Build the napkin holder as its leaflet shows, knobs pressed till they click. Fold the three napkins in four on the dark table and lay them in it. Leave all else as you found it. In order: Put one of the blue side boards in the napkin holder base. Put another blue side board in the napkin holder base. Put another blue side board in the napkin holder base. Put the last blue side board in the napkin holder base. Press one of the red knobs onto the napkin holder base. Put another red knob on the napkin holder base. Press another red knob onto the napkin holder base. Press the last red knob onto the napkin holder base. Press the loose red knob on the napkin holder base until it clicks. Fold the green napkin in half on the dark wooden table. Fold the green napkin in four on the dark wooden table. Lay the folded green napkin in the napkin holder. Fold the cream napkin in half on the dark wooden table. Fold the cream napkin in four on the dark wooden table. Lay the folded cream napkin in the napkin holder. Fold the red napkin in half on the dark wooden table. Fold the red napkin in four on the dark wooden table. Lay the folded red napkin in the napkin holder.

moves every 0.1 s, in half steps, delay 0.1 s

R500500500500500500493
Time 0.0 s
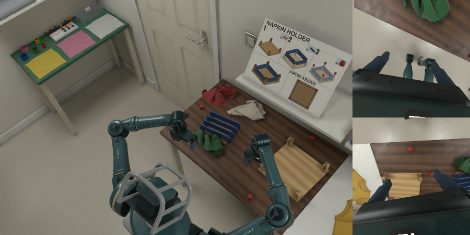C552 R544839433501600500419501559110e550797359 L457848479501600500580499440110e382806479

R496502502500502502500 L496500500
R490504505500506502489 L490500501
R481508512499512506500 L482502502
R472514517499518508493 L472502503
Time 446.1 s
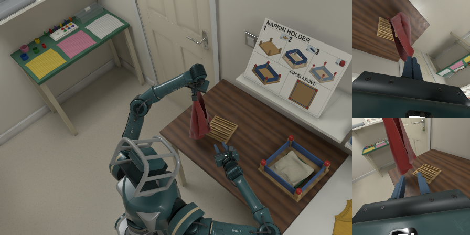C552 R500846473472529591596500529031e541830351 L478789512486593535410474534002e418769482

hold
hold
hold
hold
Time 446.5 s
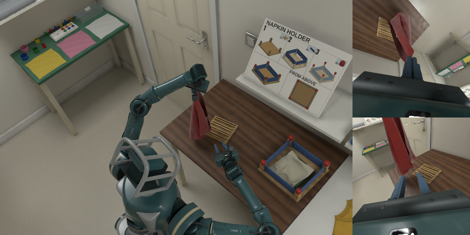C552 R500846473472530591596500529031e541830351 L478789512486593535410473533002e418769482

hold
R500500504
R499502506502502500500
R497502512
R496502517
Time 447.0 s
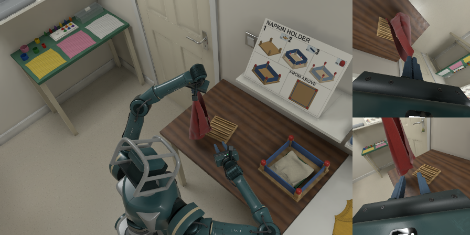C552 R500847474473529592596500528031e541830352 L478789512486593535410473533002e418769482

R496504522502502500500
R497506526502502502497
R497506530502502502500
R493504533502502500500
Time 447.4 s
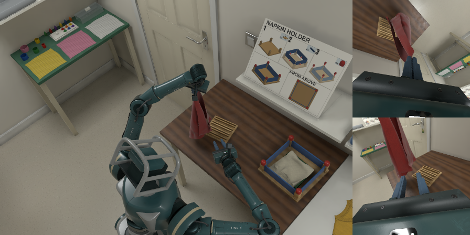C552 R499847479474528592596500527028e542834357 L478789512486593535410473533002e418769482

R493504533502502500500
R495506531504502500500
R497506530
R495506531502502502500
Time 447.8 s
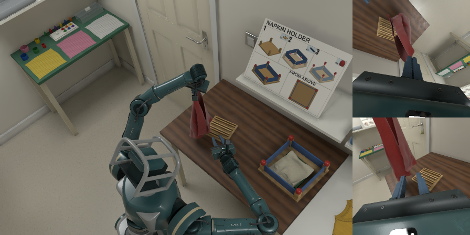C552 R498849486475526593597499526028e542838365 L478789512486593535410473533002e418769482

R493504531502504502500
R493506531e495518533
R495504531504502500500e495512531
R495506529
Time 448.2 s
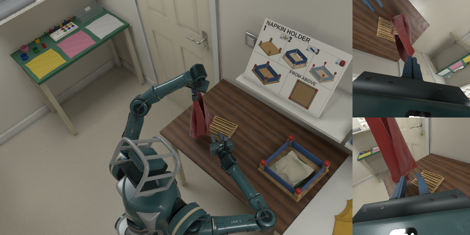C552 R497849493477524594597500524028e541842372 L478789512486593535410473533002e418769483

R496506522502502502500
R498502518
R497502512
R499500508
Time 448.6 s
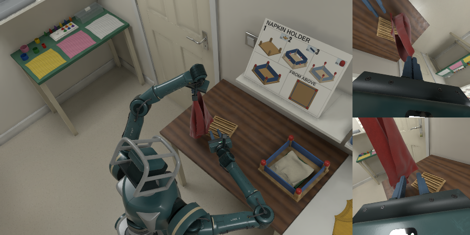C552 R496850497477523595597500523028e540845377 L478789512486593535410473533002e418769483

hold
hold
R500500500
hold
hold
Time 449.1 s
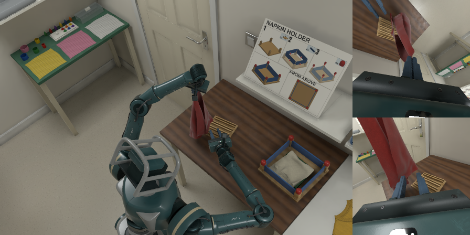C552 R496850498477523595597500523028e540845378 L478789512486593535410473533002e418769483

hold
hold
hold
hold
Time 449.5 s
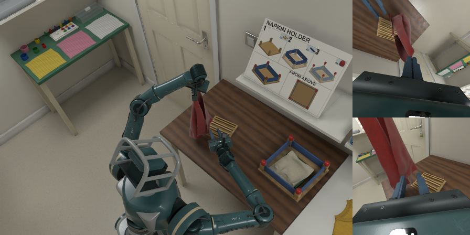C552 R496850498477523595597500523028e540845378 L478789512486593535410473533002e418769483

hold
hold
hold
hold
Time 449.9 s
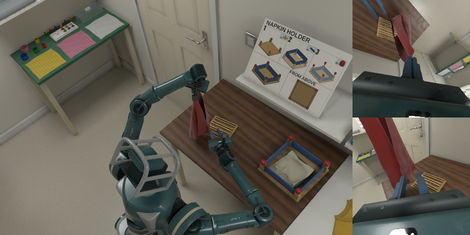C552 R496850498477523595597500523028e540845378 L478789512486593535410473533002e418769483

hold
hold
hold
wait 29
R498500498500502500500
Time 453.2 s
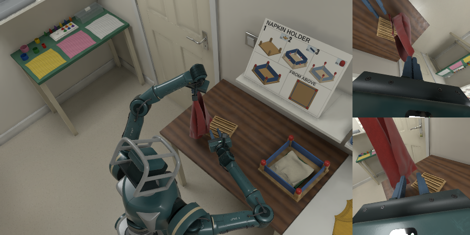C552 R496850498477523595597500523028e540845378 L478789512486593535410473533002e418769483

R496502496500504500505
R491502493500508498500
R489502491500510498505
R487500489502512500500
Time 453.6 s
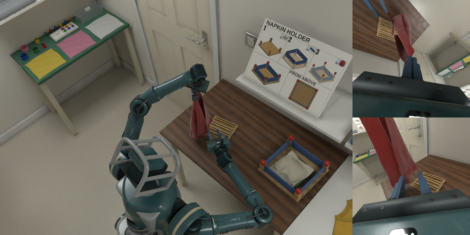C552 R494851497481523596598500519036e539848378 L478789512486593535410473533002e418769483

R489500489502512500500
R489500491500510500500
R489500493500510500500
R490502501500508500500
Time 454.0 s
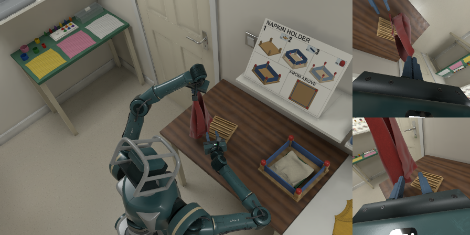C552 R492851495489522597599500511036e537854379 L478789512486593535410473533002e418769483

R493504509500506500500
R496504517
R498506520
R498506524
